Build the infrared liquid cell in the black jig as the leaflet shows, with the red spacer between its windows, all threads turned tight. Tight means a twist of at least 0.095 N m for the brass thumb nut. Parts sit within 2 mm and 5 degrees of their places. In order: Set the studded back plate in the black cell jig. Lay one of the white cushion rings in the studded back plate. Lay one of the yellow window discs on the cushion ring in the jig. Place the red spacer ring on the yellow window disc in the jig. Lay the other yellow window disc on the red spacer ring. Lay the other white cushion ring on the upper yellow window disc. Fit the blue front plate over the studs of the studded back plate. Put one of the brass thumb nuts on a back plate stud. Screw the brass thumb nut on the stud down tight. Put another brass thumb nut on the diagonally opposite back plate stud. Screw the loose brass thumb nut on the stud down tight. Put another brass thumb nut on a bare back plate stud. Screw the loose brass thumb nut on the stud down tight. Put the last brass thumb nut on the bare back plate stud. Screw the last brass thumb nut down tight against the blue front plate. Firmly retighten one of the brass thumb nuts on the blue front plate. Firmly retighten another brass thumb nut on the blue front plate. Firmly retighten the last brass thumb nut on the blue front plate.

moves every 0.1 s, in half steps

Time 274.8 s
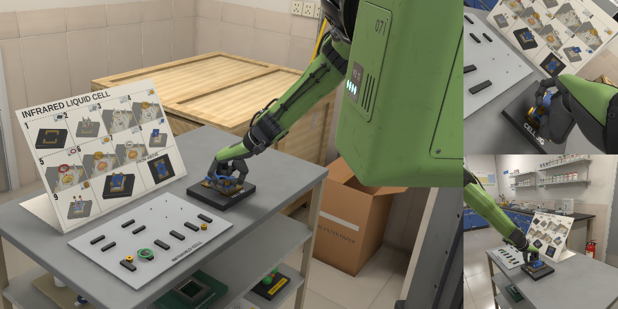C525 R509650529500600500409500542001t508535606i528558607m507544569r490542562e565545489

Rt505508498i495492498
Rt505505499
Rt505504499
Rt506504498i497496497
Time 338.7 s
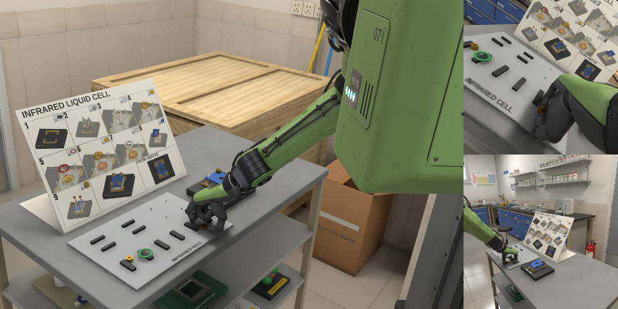C525 R496661490495600492415500553009t517530606i518564608m506544574r490540566e572561480

Ri500495500
Ri500495500
Rt500501500
Rt500501500i500499500
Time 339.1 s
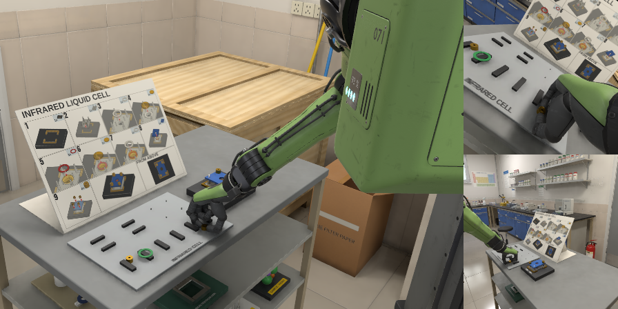C525 R496661490495600492415500553004t517532607i518559608m506544574r490540566e572561480

Rt500501499i500499499
Rt501503498i501496498m500500497r500500497
hold
Rt501504498i501495498m500500497r500500497
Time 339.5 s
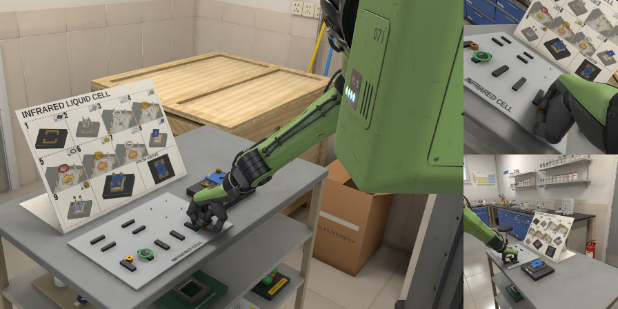C525 R496661490495600492415500553003t518533606i519558607m506544572r490540564e572561479

Rm500500497r500500497
Rm500500497
Rm500500497r500500497
R500498500i501495498m500500497r500500497
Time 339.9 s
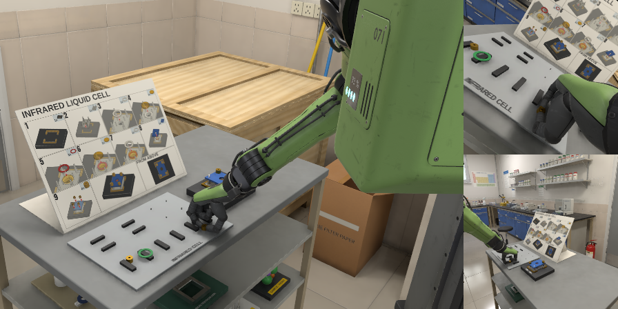C525 R496661490495600492415500553002t518534606i519558608m506544568r490540560e572561479

R500488500
R500478500500500498500m500500497r500501497
R500470500
R500468500498500498500
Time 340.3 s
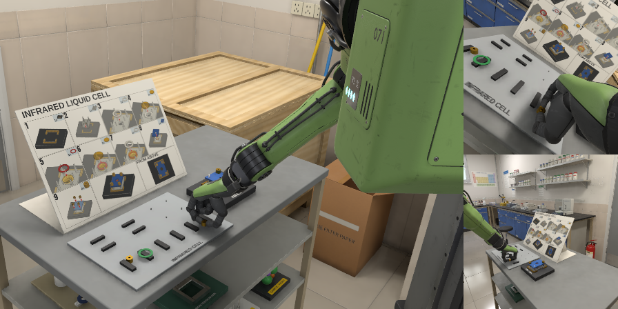C525 R496657490496600492415501553002t518534606i519558608m506544565r490541557e571557483

R500480498m500501498r500501499
R500492498
hold
hold
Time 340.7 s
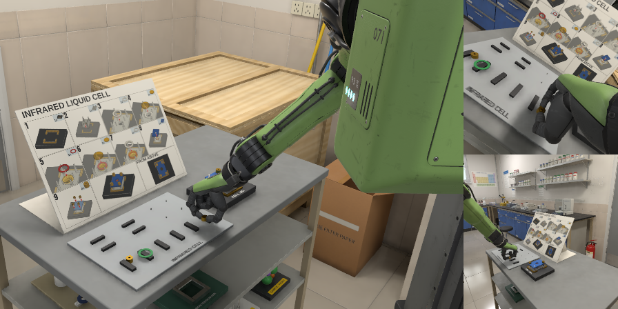C525 R496654490497600491415502553003t518534606i519558608m506545563r490542556e570553485

R509494520503492496500
R517488541505484493500
R524484561508478489500
R527482569508472487500
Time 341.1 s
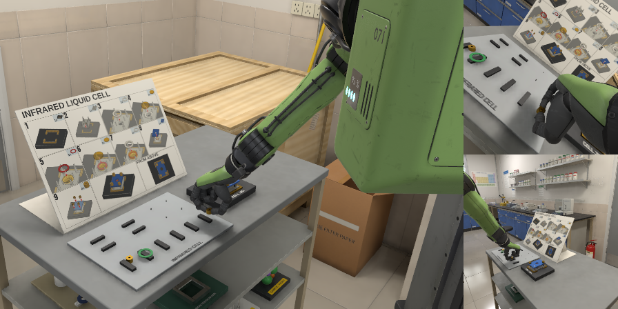C525 R500652498502600495411504545003t518534606i519558608m506545563r490542556e567546489

R529478578507472485500
R533476583507474483500
R534474587505478485500
R534474587502484486500
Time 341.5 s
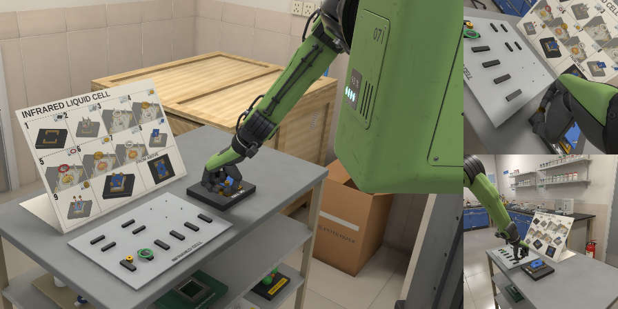C525 R507647515514599501405513527003t518534606i519558608m506545563r490542556e558534495

R534478585499498494500
R533484579497510504500
R531492566494520511500
R524500551493524515500
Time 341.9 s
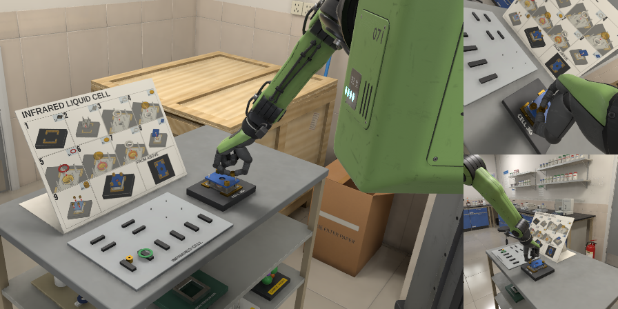C525 R513644532513599498406513531003t518534606i519558608m506545563r490542556e558534495

R517512533499520516500
R509522518504514515500
R503518507503508509500
hold
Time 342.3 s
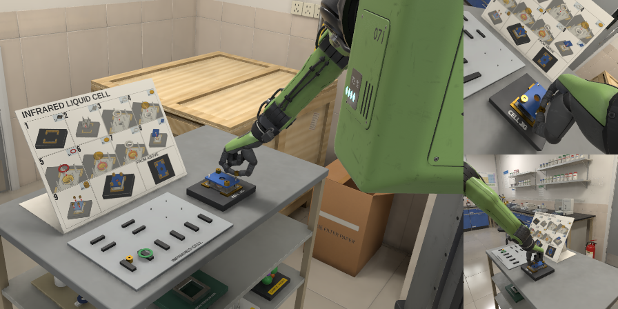C525 R516647536503600497409504541003t518534606i519558608m506545563r490542556e563543491

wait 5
R498500500
hold
hold
hold
R500504498502500500500
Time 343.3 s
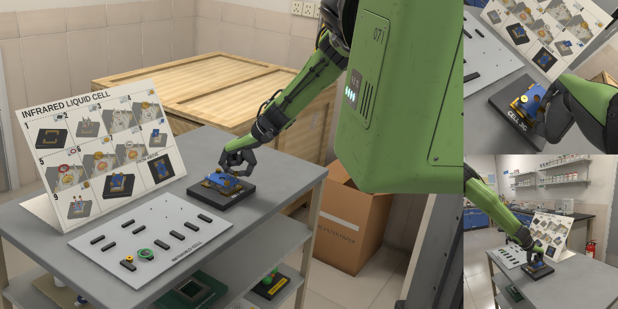C525 R515647536502600497409503542003t518534606i519558608m506545563r490542556e563543491

R500508498504500503500
R500510498
R502510500504500503500
R500510500
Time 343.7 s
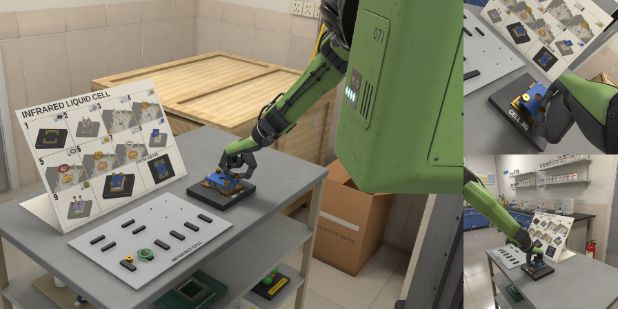C525 R515649536501600499409501542003t518534606i519558608m506545563r490542556e564546490

R500508498502502502500
R500506498
hold
R500500498
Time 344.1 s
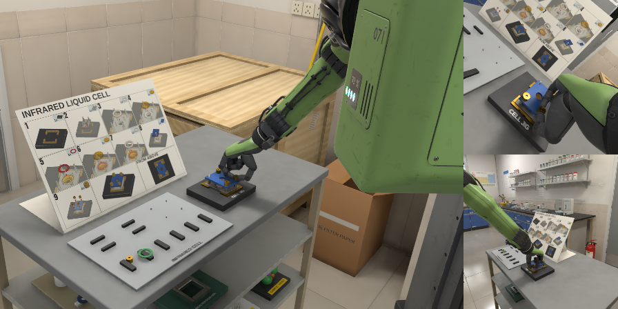C525 R515650536500600500409500542003t518534606i519559608m506545563r490542556e565547489

Rt500502500i501494497r499501500
Rt501505498i501496498m500500501r500500501
Rt500500499i500502500m500500502r500499502
Rt500498499i500505500m500500503
Rt498498500i502504500r500499502
Rt494499500i506501500m500500502r500500502
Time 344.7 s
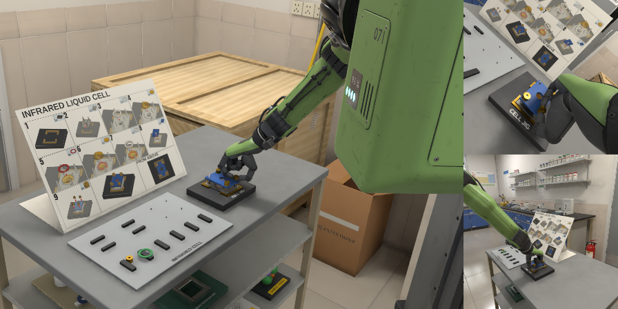C525 R515650536500600500409500542006t517532605i519562608m506545566r490541558e565547489

Rt491501500i509498500m500500502r500500502
Rt491502500i508497500r500500502
Rt495503500i503496500m500500502
Rt501506500i499494499
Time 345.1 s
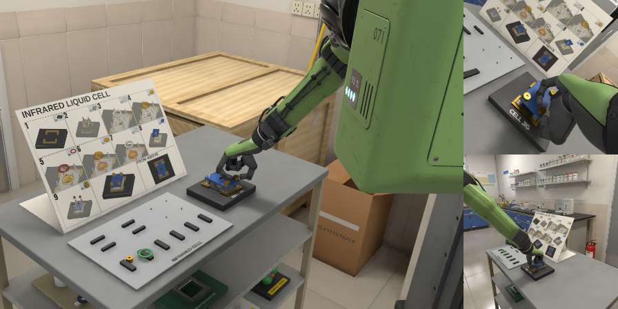C525 R515650536500600500409500542004t507534605i529560608m506545568r490541560e565547489

Rt505508499i496492498r500500501
Rt506506499i496493498
Rm500500501
Rt505504498i496496498
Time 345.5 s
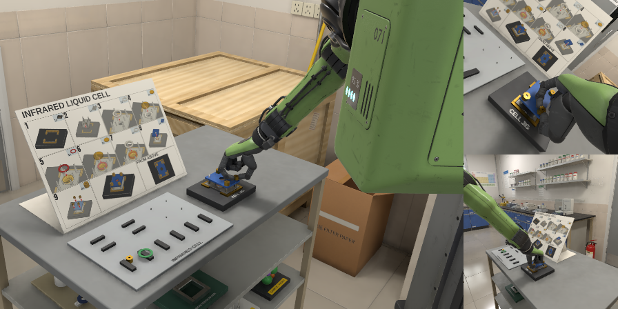C525 R515650536500600500409500542000t510537606i526555608m506545569r490541561e565547489

Rt505503498
Rt506503497i496496497r500500501
Rt507504497i496496497
Ri496496497
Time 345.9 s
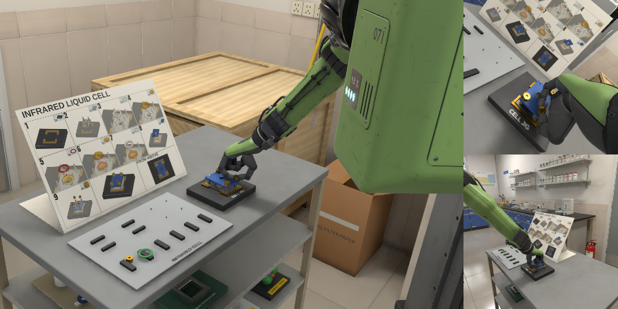C525 R515650536500600500409500542001t513535606i523557608m506545569r490541562e565547489

Rt507505497i497496497
hold
Rt503499500i498500500
Ri499502500
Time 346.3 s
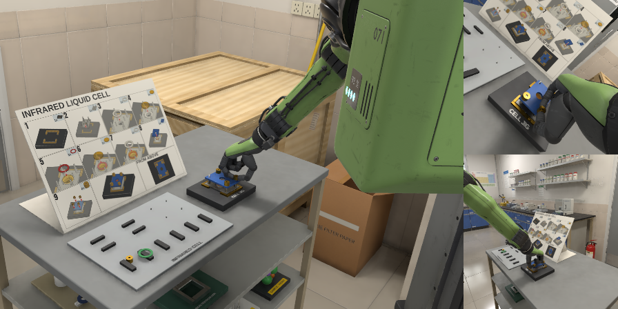C525 R515650536500600500409500542002t518534606i519559608m506545569r490541562e565547489

Rt502497499i499505500
Rt500498499i501504500
Rt496499499i505502499
Rt491501500i509498500
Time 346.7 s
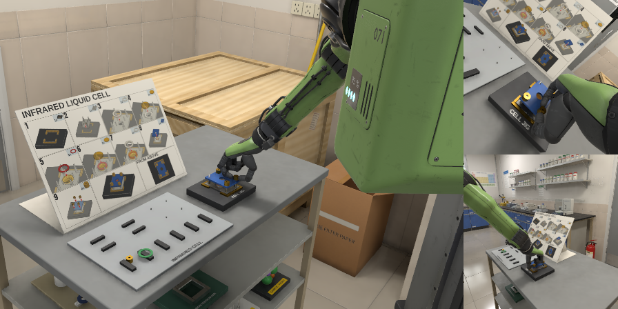C525 R515650536500600500409500542007t518532605i520563608m506545569r490541562e565547489

Rt489502500i510496500
Rt492503500i506496500
Rt498504500i501495499
Rt503507499i496493498
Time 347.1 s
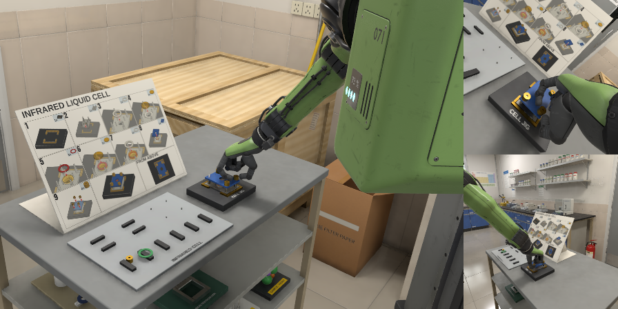C525 R515650536500600500409500542002t508535605i529559608m506545569r490541562e565547489

Rt506508498i495492497
Rt505505499i496495498
hold
Rt506504498i496496498
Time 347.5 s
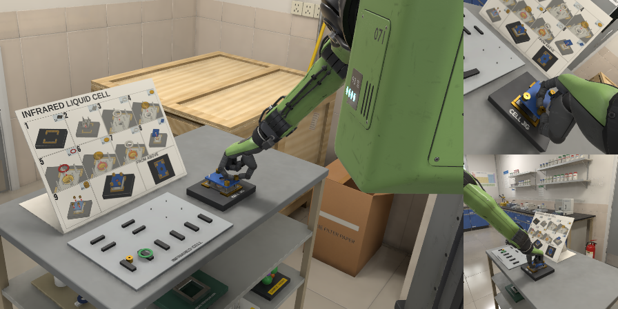C525 R515650536500600500409500542000t510537606i526556608m506545569r490541562e565547489

Ri496496497
Rt507504497i496496497
Rt507505497i496495497
Rt507505497
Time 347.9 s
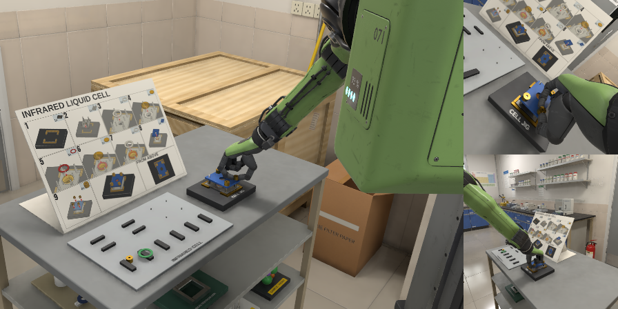C525 R515650536500600500409500542002t514535606i522558608m506545569r490541562e565547489

R500500500i497495497
Rt504506497
Rt502499499i498501499
Rt502498499i499504500
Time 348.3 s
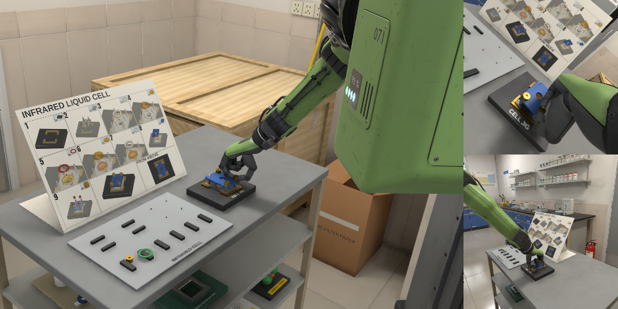C525 R515650536500600500409500542003t518534606i518559608m506545569r490541562e565547489

Rt501498499i500505500
Rt497499500i503503500
Rt492500500i507500500
Rt489502500i510497500
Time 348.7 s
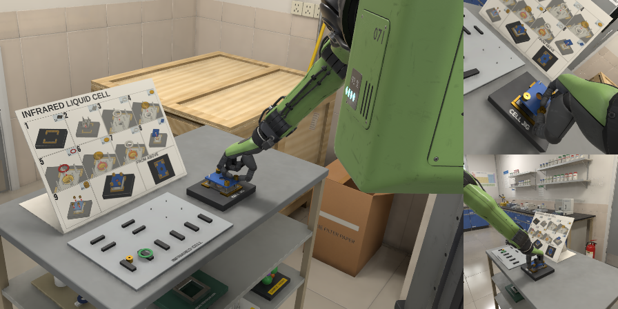C525 R515650536500600500409500542007t516532606i521563608m506545569r490541562e565547489

Rt490502500i508496500
Rt496504500i503495500
Rt502506499i498493498
Rt505508499i495492498
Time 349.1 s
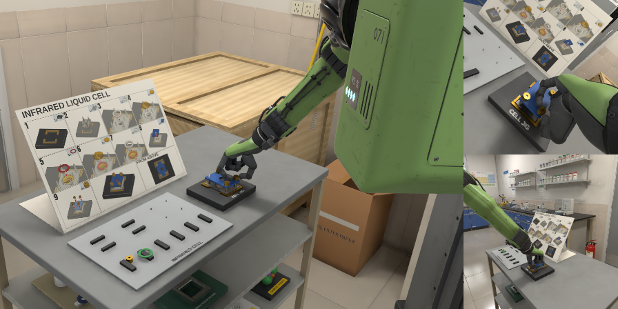C525 R515650536500600500409500542000t508536605i528557608m506545569r490541562e565547489

Rt506505499i496494498
hold
Rt506504498i497496497
Rt506504497i496496497
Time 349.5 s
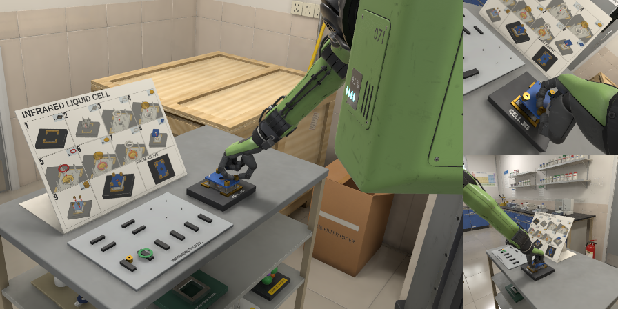C525 R515650536500600500409500542000t510536606i526556608m506545569r490541562e565547489

Rt507504497i496496497
Rt507505497i496496497
Rt506505497i496495497
Rt506505497
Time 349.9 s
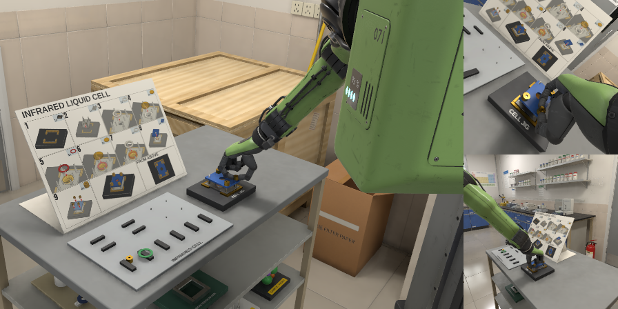C525 R515650536500600500409500542002t515535606i521558608m506545569r490541562e565547489

hold
Rt503499500i499500500
Ri499503500
Rt502498499i499505499
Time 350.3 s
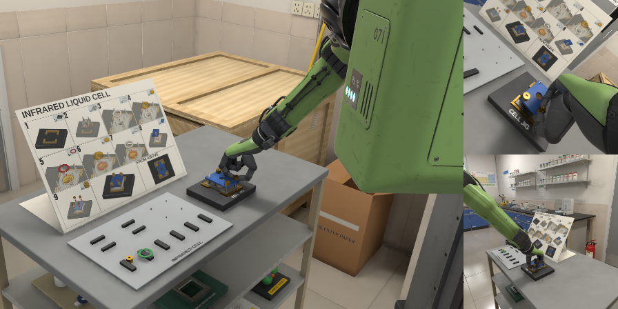C525 R515650536500600500409500542004t518533606i519560608m506545569r490541562e565547489

Rt499498499i501504499
Rt494499499i505501500
Rt490501500i509498500
Rt489502500i509496500
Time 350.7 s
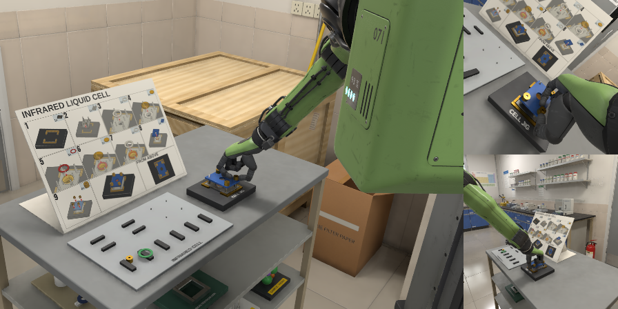C525 R515650536500600500409500542007t514532605i523563608m506545569r490541562e565547489

Rt493503500i505495500
Rt499505499i500494499
Rt504507499i496492498
Rt506508499i496493498
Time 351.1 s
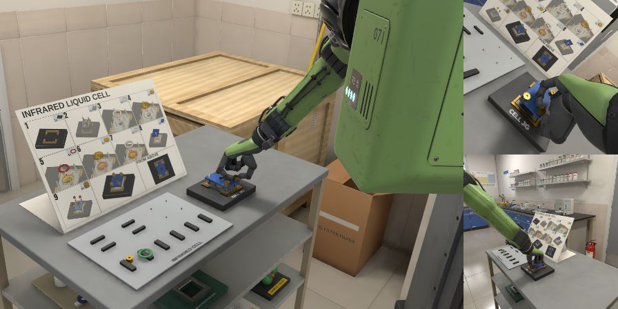C525 R515650536500600500409500542000t508537605i527556607m506545569r490541562e565547489

Rt506505499
Ri497496498
Rt506504498i496496497
Rt506504498i495496497
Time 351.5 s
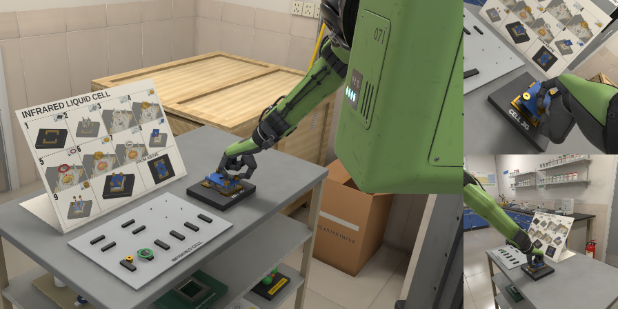C525 R515650536500600500409500542000t510536606i526556608m506545569r490541562e565547489

Rt507504497
Rt507505497i496495497
Rt507505497i497495497
Ri497495497
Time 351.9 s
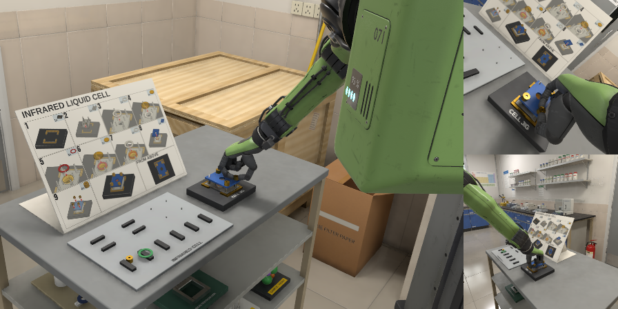C525 R515650536500600500409500542002t516534606i521558609m506545569r490541562e565547489

Rt505506497
Rt503499499i499502499
Rt502498499i499505499
Rt500498500i500505500
